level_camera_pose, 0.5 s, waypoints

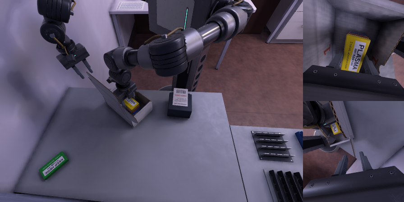R -329 467 491, 14 99 -2, -73 9 -68, 36. L -157 651 449, 0 100 0, 67 0 74, 58. Base. Camera 701, -4 82 57, 100 5 0
R418617373514599498427509432036 L461663362500600500567500574058 B500500500

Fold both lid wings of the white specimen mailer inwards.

L461659362500600500567500574072
